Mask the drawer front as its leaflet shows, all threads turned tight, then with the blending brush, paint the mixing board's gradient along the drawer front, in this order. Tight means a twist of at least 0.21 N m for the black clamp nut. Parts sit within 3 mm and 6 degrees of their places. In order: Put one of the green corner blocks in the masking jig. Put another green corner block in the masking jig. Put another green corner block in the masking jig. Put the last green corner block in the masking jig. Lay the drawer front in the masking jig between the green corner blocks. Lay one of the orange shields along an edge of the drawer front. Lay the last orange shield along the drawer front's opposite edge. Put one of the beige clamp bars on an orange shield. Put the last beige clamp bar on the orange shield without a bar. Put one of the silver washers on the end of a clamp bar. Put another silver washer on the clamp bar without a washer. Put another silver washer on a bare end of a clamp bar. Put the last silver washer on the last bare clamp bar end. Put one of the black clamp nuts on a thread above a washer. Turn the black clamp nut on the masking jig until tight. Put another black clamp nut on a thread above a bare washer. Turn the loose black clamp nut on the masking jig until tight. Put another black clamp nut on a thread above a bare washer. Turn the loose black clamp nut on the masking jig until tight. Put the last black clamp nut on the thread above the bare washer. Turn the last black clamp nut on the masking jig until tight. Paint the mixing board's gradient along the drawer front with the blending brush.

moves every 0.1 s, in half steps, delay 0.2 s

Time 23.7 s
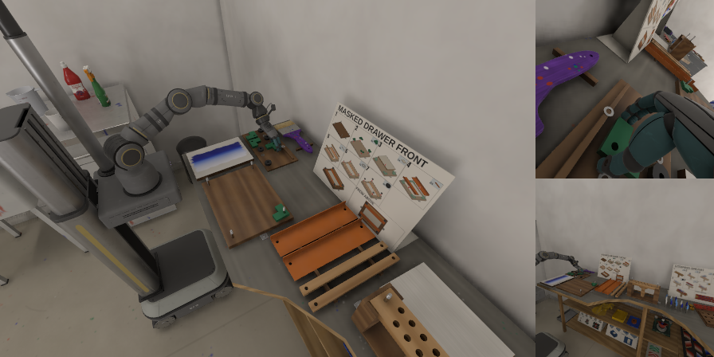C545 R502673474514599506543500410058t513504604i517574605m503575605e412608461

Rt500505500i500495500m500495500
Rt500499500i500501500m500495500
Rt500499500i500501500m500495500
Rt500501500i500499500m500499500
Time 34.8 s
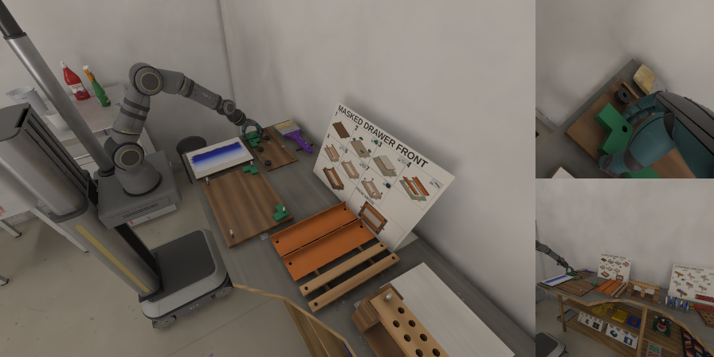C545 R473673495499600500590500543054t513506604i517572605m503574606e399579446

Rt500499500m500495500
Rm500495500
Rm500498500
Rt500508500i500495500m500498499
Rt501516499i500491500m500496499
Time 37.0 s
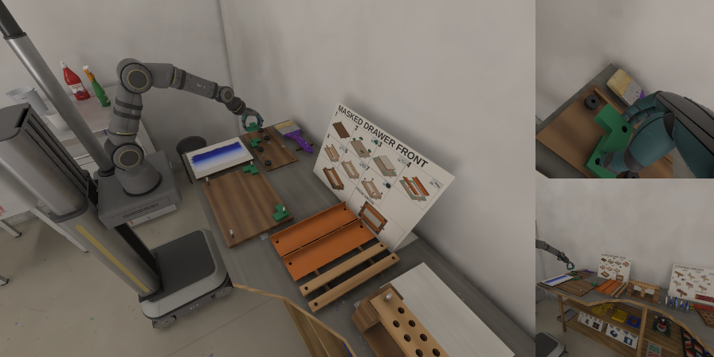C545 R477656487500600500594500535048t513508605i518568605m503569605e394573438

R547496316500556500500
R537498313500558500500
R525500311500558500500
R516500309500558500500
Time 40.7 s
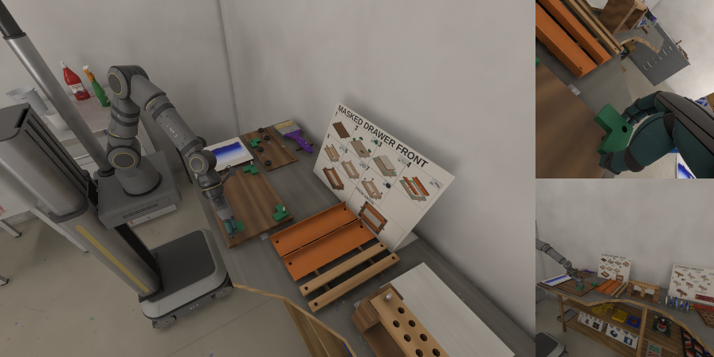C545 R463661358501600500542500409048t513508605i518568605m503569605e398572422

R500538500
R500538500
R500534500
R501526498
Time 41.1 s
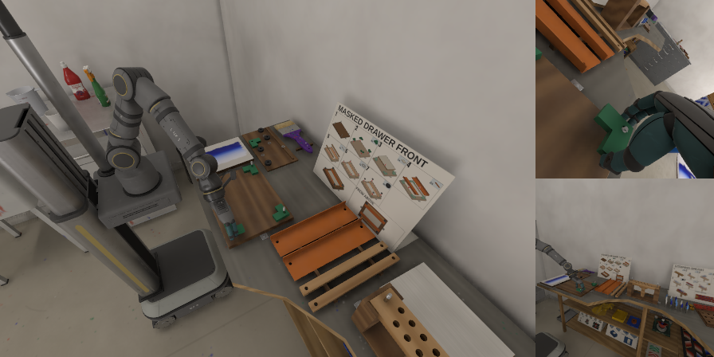C545 R463666357501600500542500409048t513508604i518568605m503569605e401573422

R500518497
hold
hold
hold
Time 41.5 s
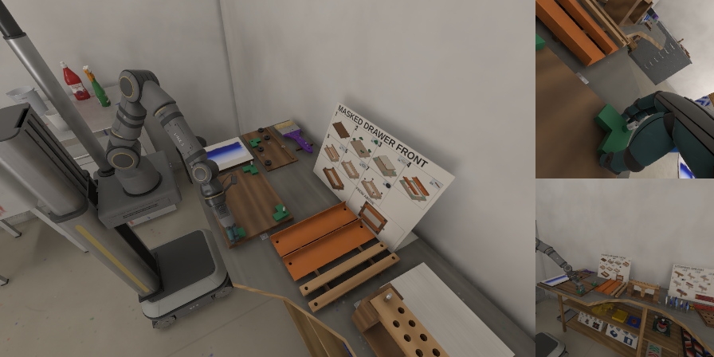C545 R463670357501600500542500409048t513508604i518568605m503568605e404575423

hold
Rt501511499i499494499m500497499
Rt499500500i499500500m500499500
Rt500499500i500501500m500501500
Rt500499500i500502500m500502500
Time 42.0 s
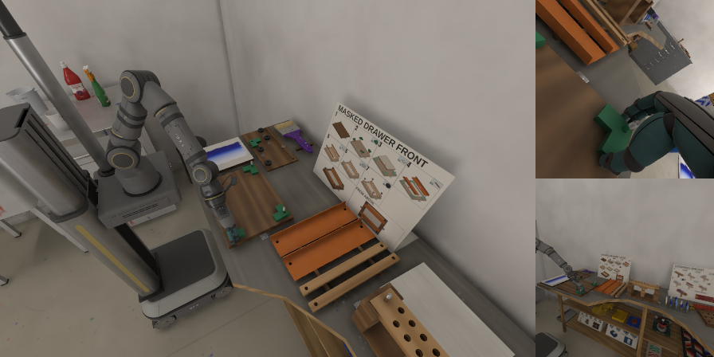C545 R463671357501600500542500409048t513507604i518568605m503568605e405576422

Rt500499500i501502500m500503500
Rt500498500i500503500m500503500
Rt500495500i500507500m500507500
hold
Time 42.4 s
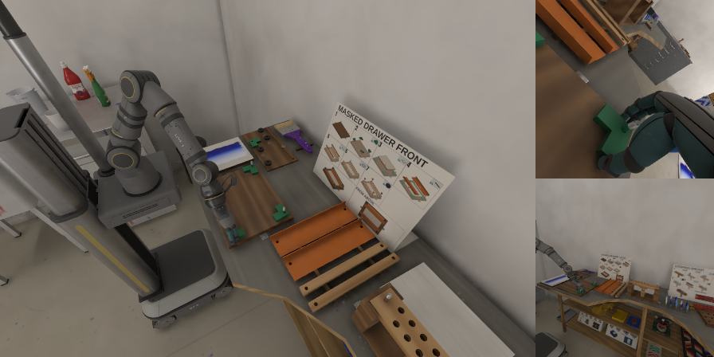C545 R463671357501600500542500409053t513505604i518570605m503571605e405576422

R502500501t500498500m500504500
hold
Rt500501500
hold
hold
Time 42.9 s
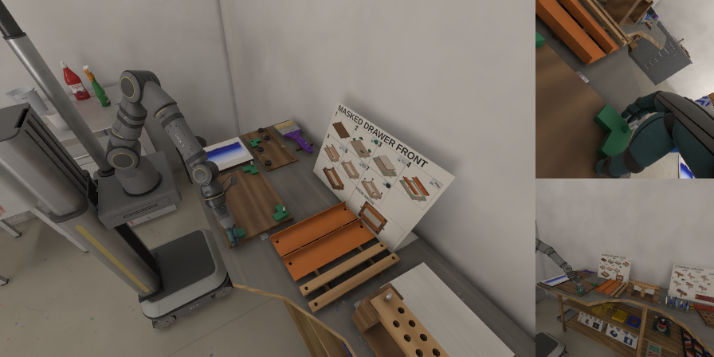C545 R463671357501600500542500409063t513501604i518577605m503577605e405576422

R500482500
R500460500
R503432503500498500500
R506414508502492501500
R521418528506476505500
R536434548512456507500
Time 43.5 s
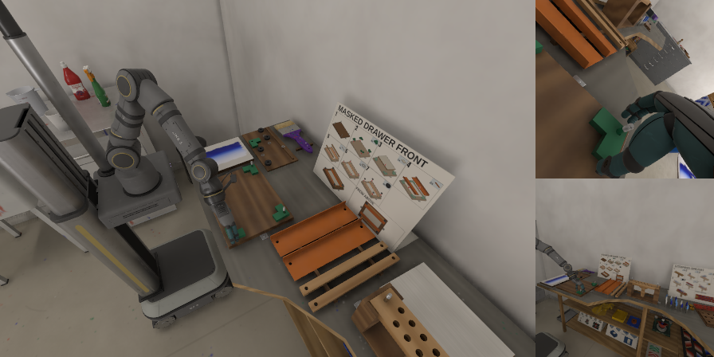C545 R463667357501600500542500409063t513501604i518577605m503577605e402574422

R549456566515440510500
R555476578515430513500
R558488586511426512500
R556494592508424509500
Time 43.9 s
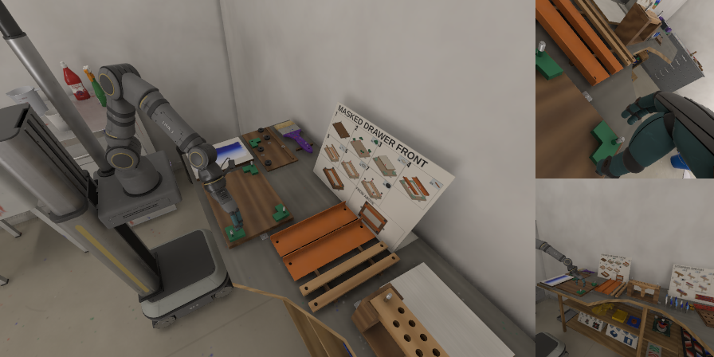C545 R467656363497600504557505418063t513502604i518577605m503577605e394569418

R554498595506424505500
R550498597505422504500
R547498600502422501500
R543500602500422500500
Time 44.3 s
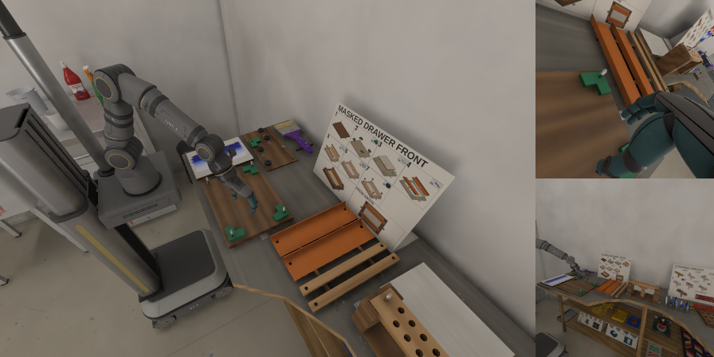C545 R475655376489599507583513446063t513502604i518577605m503577605e393569415

R538500606501422498500
R535500606501424496500
R529500606501424496500
R526500607502424494500
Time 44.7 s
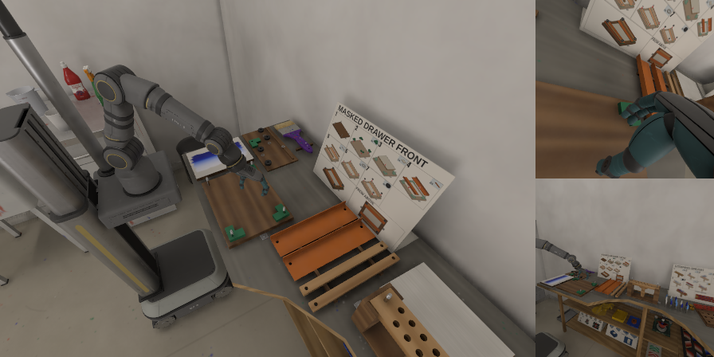C545 R481655391486599502597514483063t513502604i518577605m503577605e395570414

R522500609502422494500
R518500610504422493500
R514498612505422491500
R510500611505424491500
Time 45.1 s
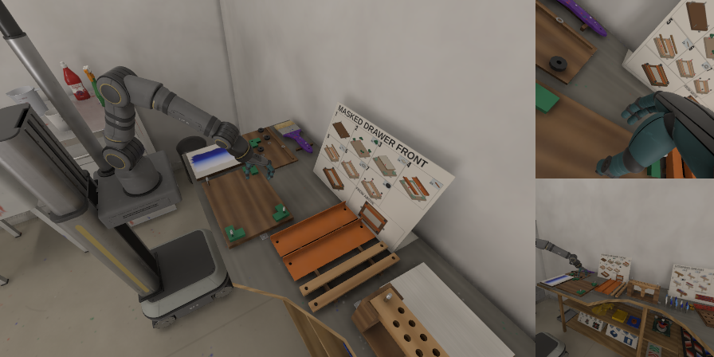C545 R485655407489599497597512522063t513502604i518577605m503577605e397571412

R507498612506424492500
R504500612505424494500
R499500612507422495500
R496500613507422495500
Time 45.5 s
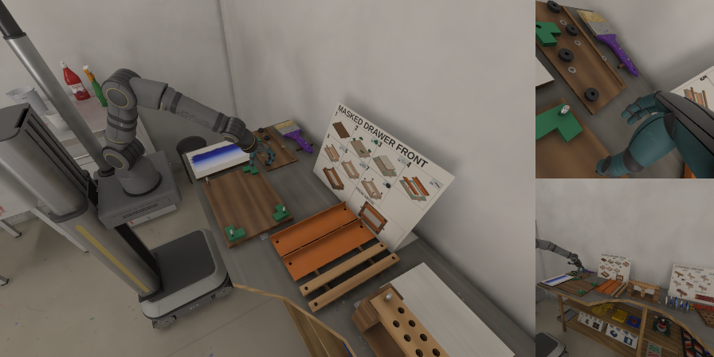C545 R487655424494600496581507558063t513502604i518577605m503577605e400573411

R490500613505422497500
R487500614505424497500
R483500613504424498500
R479500612506424499500
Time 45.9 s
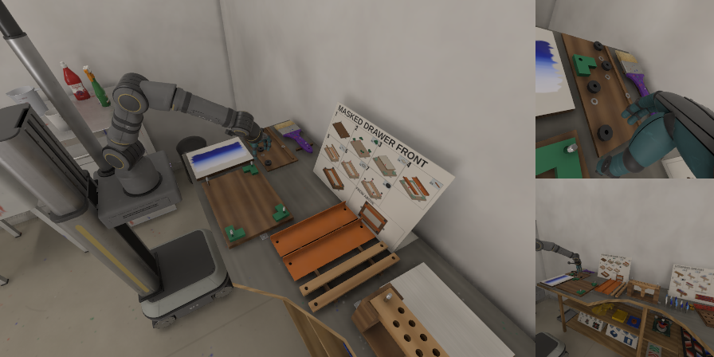C545 R487655441498600497552504586063t513502604i518577605m503577605e405576411

R476500612503422500500
R471500611503422500500
R467500610503424500500
R465504606503426500500
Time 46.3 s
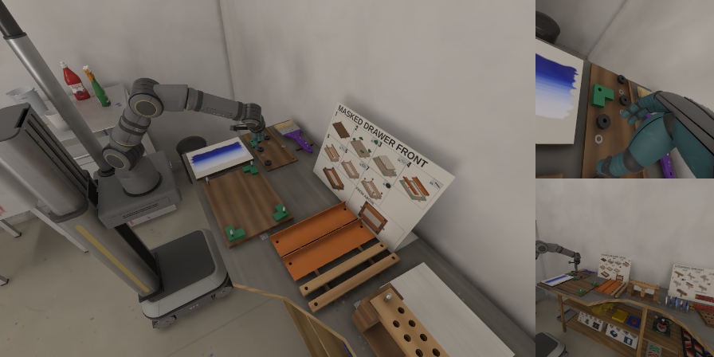C545 R484655458500600498514502599063t513502604i518577605m503577605e412581414

R467520594502434501500
R472536578502446501500
R480546553502464501500
R489546530502480501500
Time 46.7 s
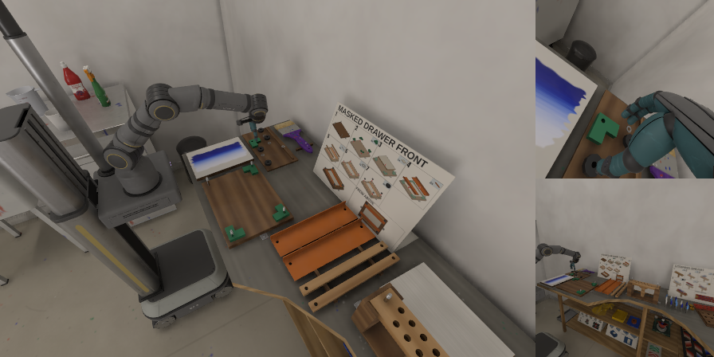C545 R479655474500600499475501597063t513502604i518577605m503577605e419588420

R494534513500490500500
hold
hold
hold
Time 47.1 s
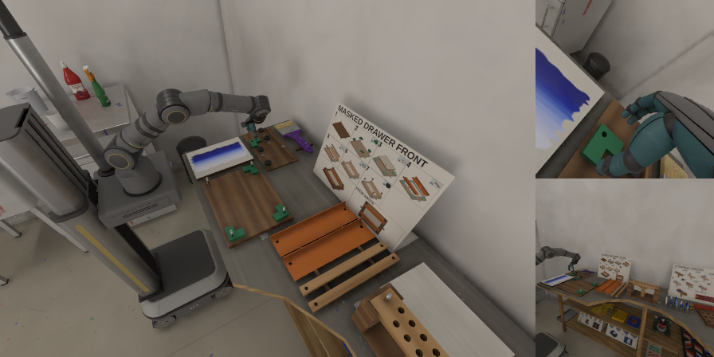C545 R476662481500600500460500592063t513502604i518577605m503577605e423594424

hold
hold
hold
R500498497
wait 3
R498514499
R498530499
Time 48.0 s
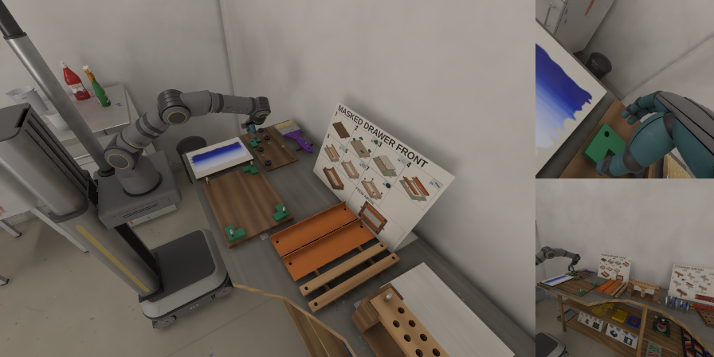C545 R476663481500600500460500591063t513502604i518577605m503577605e423594424

R498546499
R500550500
R500546500
R500538500
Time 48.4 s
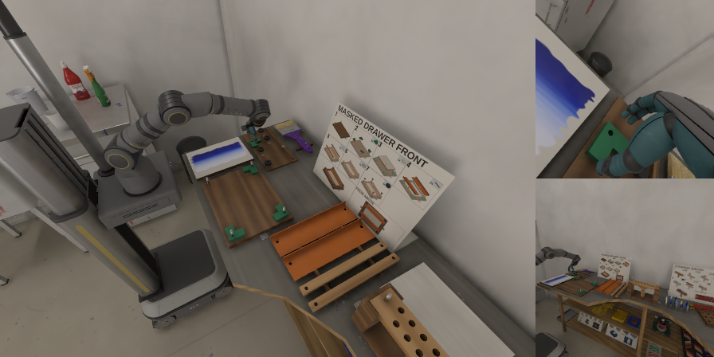C545 R476666481500600500460500592063t513502604i518577605m503577605e423595424

R500526500
hold
hold
hold
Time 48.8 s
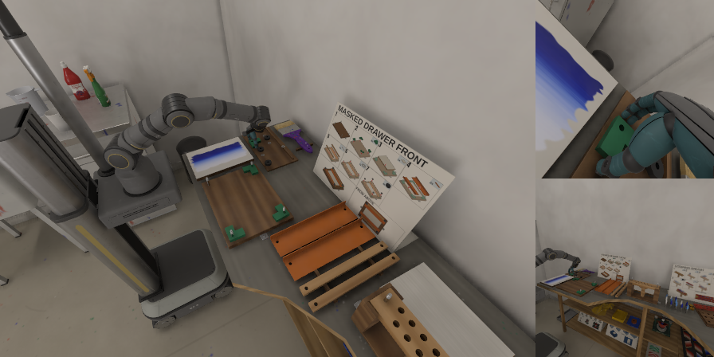C545 R476673481500600500460500591063t513502604i518577605m503577605e425597424

Rm500501500
hold
Rt500503500i500496500m500497500
Rt500505500i500494500m500495500
Rt500505500
Rt500505500i500494500m500495500
Rt500505500i500495500m500495500
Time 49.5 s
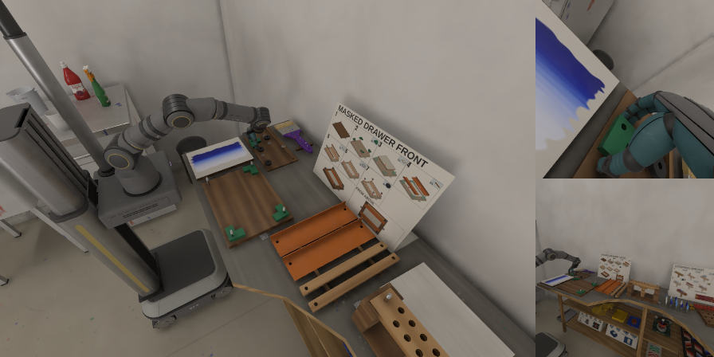C545 R476673481500600500460500591057t513505604i518572605m503575605e425598424

Rt500505500i500498500m500495500
Rt500499500i500501500m500495500
Rt500499500m500495500
Rt500501500i500499500m500499500
Rt500510500i500494500m500498500
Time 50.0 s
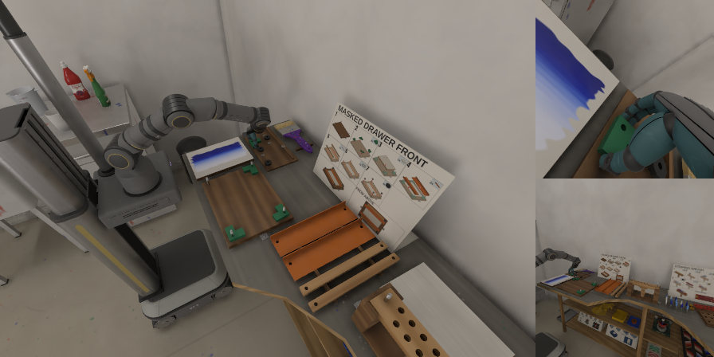C545 R476673481500600500460500591052t513507604i518571605m503571605e425598424

Rt501518498i500489499m500496499
Rt501522497i499487499m500494499
Rm500493499
Ri499486498m500492499
Ri500485498
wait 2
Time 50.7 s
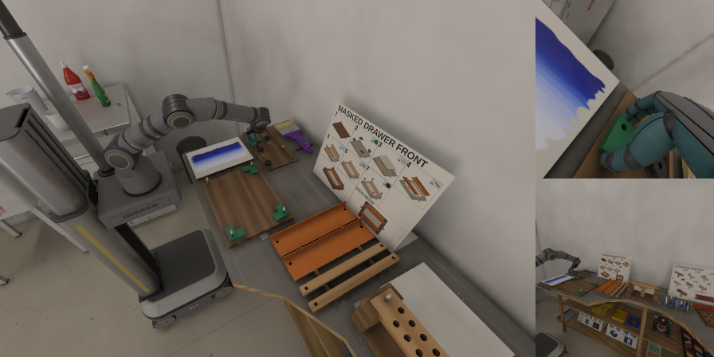C545 R476673481500600500460500591048t513509604i518569605m503570605e425598424

R501482498
R501464498
R501436498
R497418495
R485408477
R470410452
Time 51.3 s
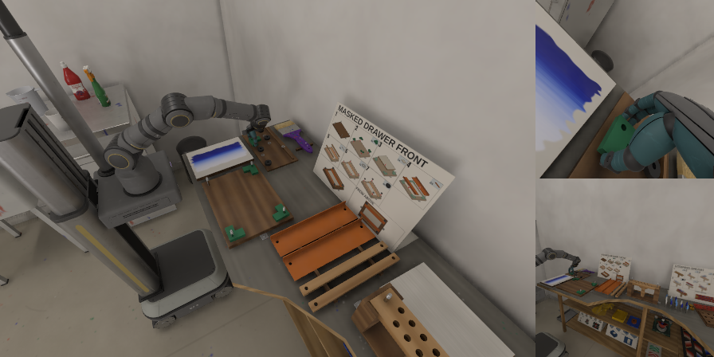C545 R476670481500600500460500591048t513509604i518569605m503570605e424596424

R449434414502498501500
R431460385502496501500
R418484360
R410494351499494502500
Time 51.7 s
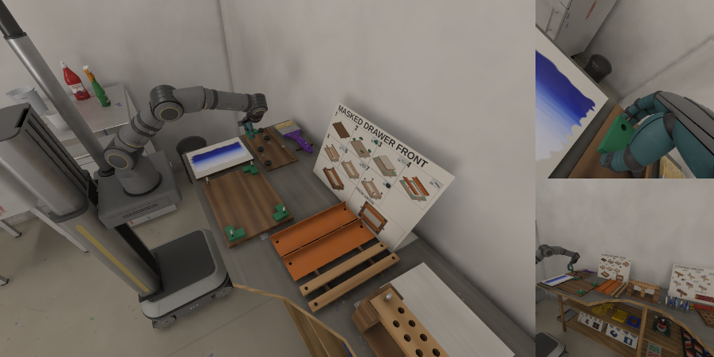C545 R473657475500600500460500592048t513509604i518569605m503570605e418588420

R408500347499494502500
R406500346499494502500
R406502346
R406500346499496502500
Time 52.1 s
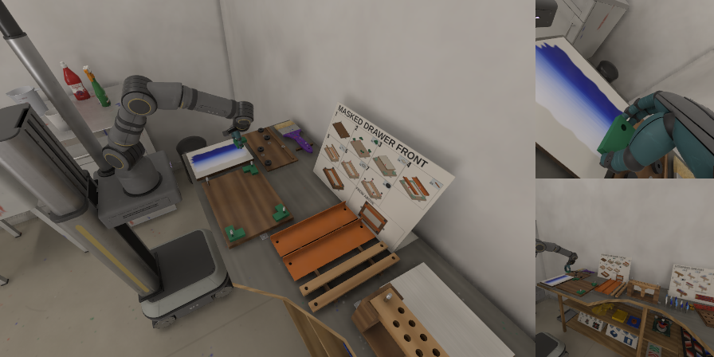C545 R461654454501600500457500590048t513509604i518569605m503570605e406576411

R408500353499496502500
R414502362500494503500
R427508381
R439516401
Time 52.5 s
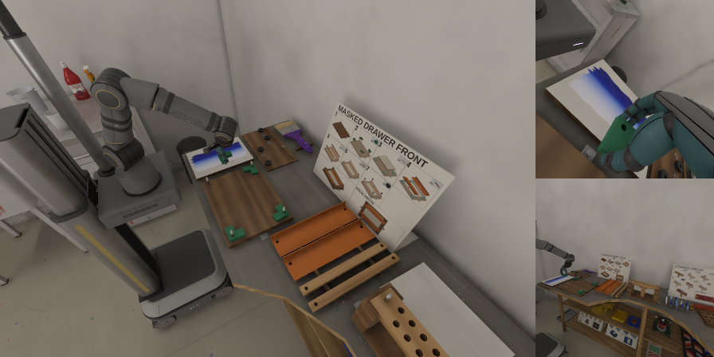C545 R447655431501600500456500590048t513509604i518569605m503570605e393570408

R459526430
R474532456499498502500
R488526477
hold
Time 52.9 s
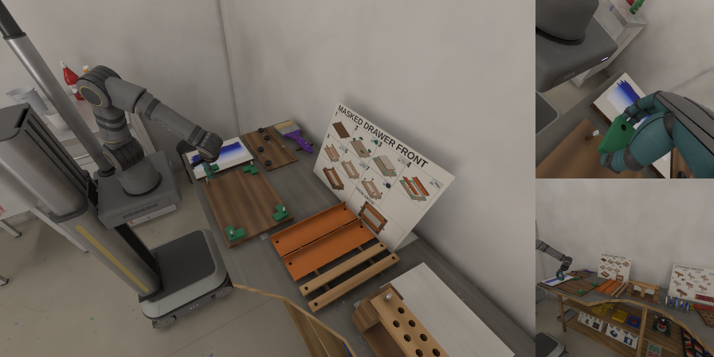C545 R437656415500600501454500589048t513509604i518569605m503570605e387568407

hold
hold
hold
R500502500500502500500
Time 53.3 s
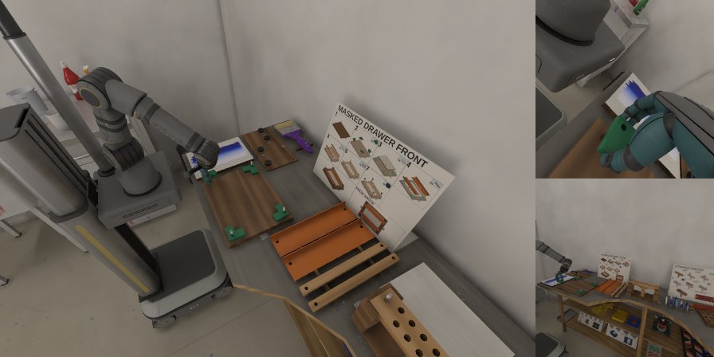C545 R435660412500600500453500589048t513509604i518569605m503570605e388569406

R499506502500504500500
R499508502
R499508502
R500510500
R500514500
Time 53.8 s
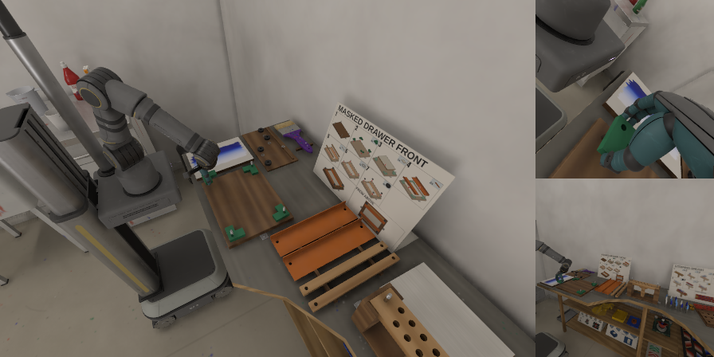C545 R435660412500600500455500589048t513509604i518569605m503570605e388569406

R502520501
R500528500
R500532500
R500538500
